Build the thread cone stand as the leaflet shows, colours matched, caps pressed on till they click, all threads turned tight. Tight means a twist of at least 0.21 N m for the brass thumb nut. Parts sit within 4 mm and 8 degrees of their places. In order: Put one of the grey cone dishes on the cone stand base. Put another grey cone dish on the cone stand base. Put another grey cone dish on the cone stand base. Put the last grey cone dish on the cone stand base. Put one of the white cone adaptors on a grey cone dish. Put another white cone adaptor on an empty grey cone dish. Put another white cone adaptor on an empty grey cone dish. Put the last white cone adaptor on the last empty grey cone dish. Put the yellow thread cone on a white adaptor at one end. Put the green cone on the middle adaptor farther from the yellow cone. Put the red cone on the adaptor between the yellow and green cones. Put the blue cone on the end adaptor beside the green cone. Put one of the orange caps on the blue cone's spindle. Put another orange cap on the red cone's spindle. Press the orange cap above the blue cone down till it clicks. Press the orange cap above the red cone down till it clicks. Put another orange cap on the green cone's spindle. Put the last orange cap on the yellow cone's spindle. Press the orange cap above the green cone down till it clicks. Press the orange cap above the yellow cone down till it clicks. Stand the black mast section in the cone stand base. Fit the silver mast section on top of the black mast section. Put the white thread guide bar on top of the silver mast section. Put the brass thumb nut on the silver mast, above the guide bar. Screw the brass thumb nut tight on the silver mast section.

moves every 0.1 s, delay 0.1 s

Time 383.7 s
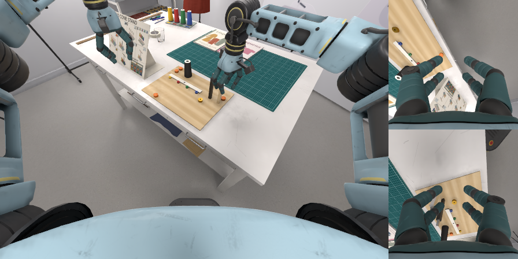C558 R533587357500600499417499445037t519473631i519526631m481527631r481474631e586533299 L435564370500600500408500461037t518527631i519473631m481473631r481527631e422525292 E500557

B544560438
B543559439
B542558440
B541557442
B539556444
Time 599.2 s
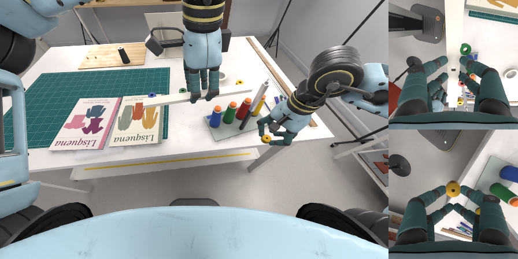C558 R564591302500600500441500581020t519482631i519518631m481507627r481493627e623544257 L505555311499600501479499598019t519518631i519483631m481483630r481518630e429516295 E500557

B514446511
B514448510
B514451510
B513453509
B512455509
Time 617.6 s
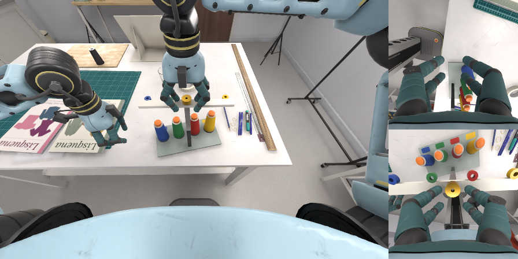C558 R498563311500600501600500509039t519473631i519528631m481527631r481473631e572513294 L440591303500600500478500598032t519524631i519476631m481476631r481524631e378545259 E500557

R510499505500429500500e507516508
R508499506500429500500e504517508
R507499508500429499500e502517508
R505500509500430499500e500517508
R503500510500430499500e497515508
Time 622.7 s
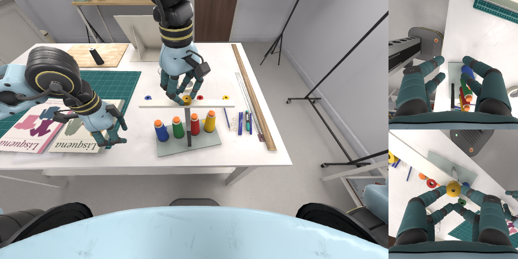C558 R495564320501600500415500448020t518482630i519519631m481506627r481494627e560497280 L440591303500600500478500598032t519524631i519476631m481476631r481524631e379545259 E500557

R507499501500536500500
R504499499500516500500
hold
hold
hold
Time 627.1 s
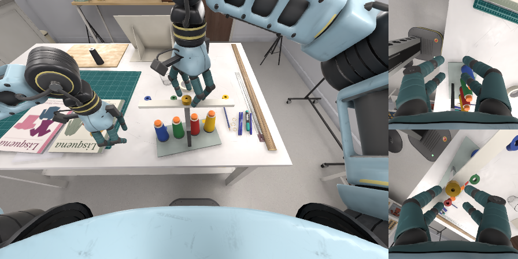C558 R500563319500600500427500569040t518472631i519528631m481527631r481473631e572527301 L440591303500600500478500598032t519524631i519476631m481476631r481524631e379545259 E500557

hold
Rt500506500i500494500m500495500r500506500
Rt500512500i500488500m500489500r500512500
Rt500512500i500488500m500489500r500512500
Rt500505500i500495500m500495500r500505500
Rt500502499i500494498m500496499r500504498
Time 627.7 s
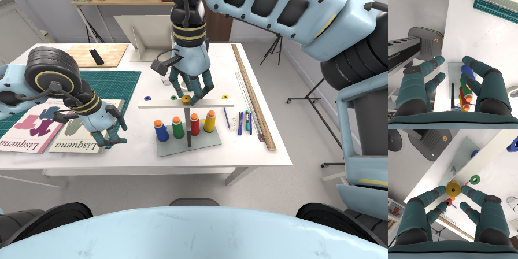C558 R500563319500600500427500568023t518481631i519520631m481519631r481482631e572527301 L440591303500600500478500598032t519524631i519476631m481476631r481524631e378545259 E500557

Rt500507497i500486495m500490496r500510496
Rt500511495i500481492m500485493r500516493
Rr500513494
R501499499501501500500t500514495i500480492m500490496r500510496
R502499498501507500500
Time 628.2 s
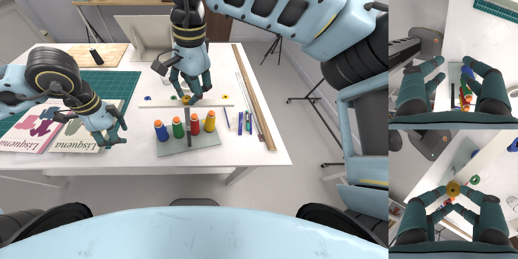C558 R500563319500600500427500568020t518482630i519518631m481507626r481494626e572527301 L440591303500600500478500598032t519524631i519476631m481476631r481524631e378545258 E500557

R503499496501517500500
R505499494500535501500i500480492
R506499492500552501500
R505499490500564501500
R503499488500569500500e505486493
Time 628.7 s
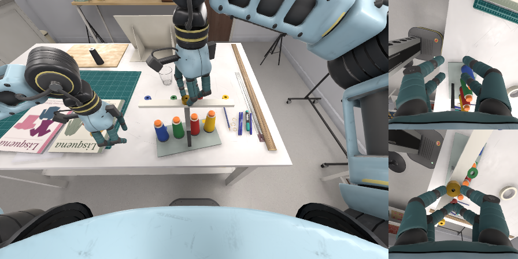C558 R501563317500600501472499596020t518482630i519519631m481506627r481494627e574525299 L440591303500600500478500598032t519524631i519476631m481476631r481524631e378545258 E500557

R501499488500571501500e504484492
R499499488499571501500e501484492
R497499489499571501500e499485493
R495499490500571501500e496484493
R493499492500571500500e494483492
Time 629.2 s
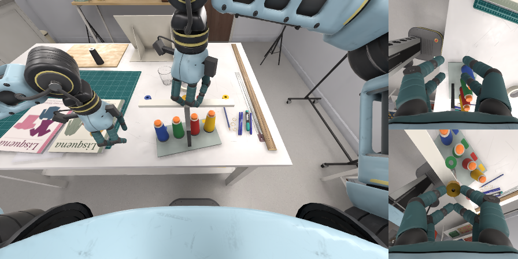C558 R501563313500600500560500580020t518482630i519519631m481506627r481494627e575520297 L440591303500600500478500598032t519524631i519476631m481476631r481524631e378545259 E500557

R492499493500571501500
R491499495500571501500
R491499497500571501500
R491499500500571500500
R491499502500571501500e486483490
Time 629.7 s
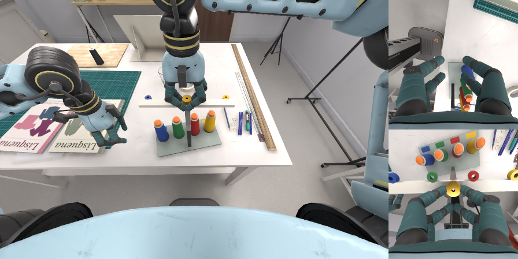C558 R496563311500600500598500479020t518482630i519519631m481506627r481494627e571512293 L440591303500600500478500598032t519524631i519476631m481476631r481524631e378545259 E500557

R492499504500571501500e486482489
R493499506501570501500
R495499508501570500500
R497499509500570500500
R499499509500571501500
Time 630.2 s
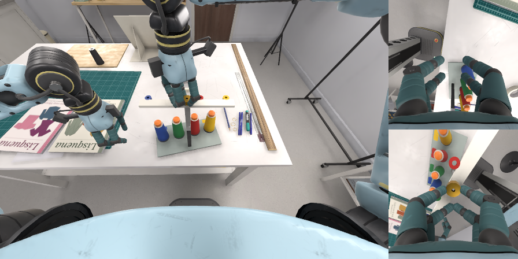C558 R493563314500600500542500409020t518482630i519519631m481506627r481494627e566506289 L440591303500600500478500598032t519524631i519476631m481476631r481524631e379545259 E500557

R501499509500571501500e489486487
R503499509501571500500
R505499509500571500500
R507499508501571500500
R509499507500570501500
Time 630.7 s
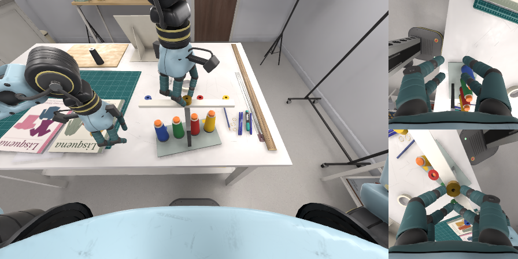C558 R494563319500600500435500424020t518482630i519519631m481506627r481494627e561499283 L440591303500600500478500598032t519524631i519476631m481476631r481524631e379545259 E500557

R511499505500570500500
R511499503500567500500
R509499501500548500500
R505499499501526500500
hold
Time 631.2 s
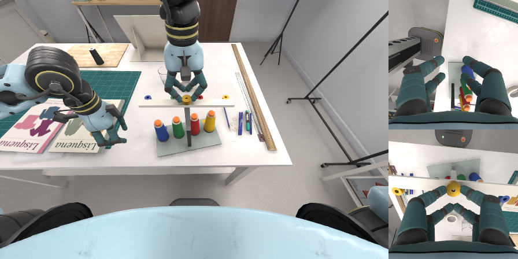C558 R497563320500600500400500496020t518482630i519519631m481506627r481494627e560495277 L440591303500600500478500598032t519524631i519476631m481476631r481524631e379545259 E500557

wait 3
Rt500506498i500489496m500497498r500503498
R501499499499500500500t499500500i500501500m500499500r500499500
Rt500498500i500502500m500502500r500498500
R501499499499498500500t500496500i500504500m500504500r500496500
R500499499500491500500t501491500i500508500m500513502r500487502
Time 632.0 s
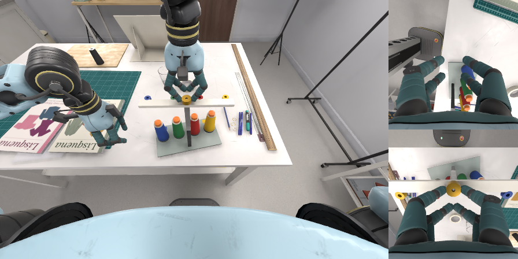C558 R497563320500600500400500498024t518481631i519521631m481507627r481493627e559495277 L440591303500600500478500598032t519524631i519476631m481476631r481524631e379545259 E500557

R498499498500481500500t501491500i500508500m500516503r500484503e499503504
R496499497500463500500t500495500i500504500m500514503r500485503
R493500495500447500500t500499500m500510502r500490502
R492500494500436500500
R493500492500431500500m500504501r500497501
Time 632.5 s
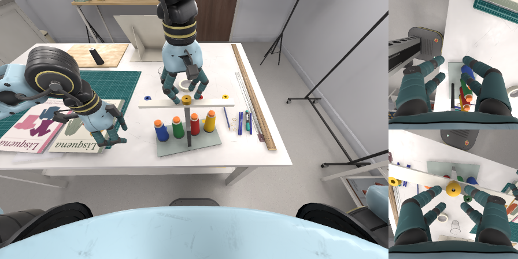C558 R495563320500600500407500462040t519472631i519528631m481524630r481476630e560497280 L440591303500600500478500598032t519524631i519476631m481476631r481524631e379545259 E500557

R495499491500430501500
R497499489500429501500e507513514
R498499488500429500500r500499500
R500500488500429500500
R502500488500429500500
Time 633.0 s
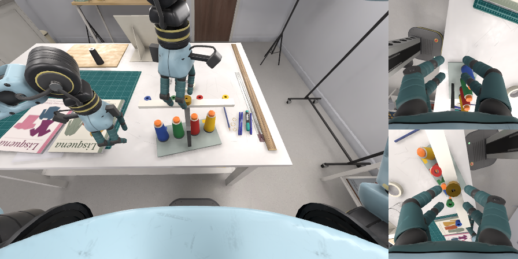C558 R493563316500600500484500401039t519472631i519528631m481527631r481473631e563502286 L440591303500600500478500598032t519524631i519476631m481476631r481524631e379545259 E500557

R505500489500430500500
R507499490500430500500
R509499491500430500500e512514510
R510500493500429500500e512514509
R511500494500429500500e512515509
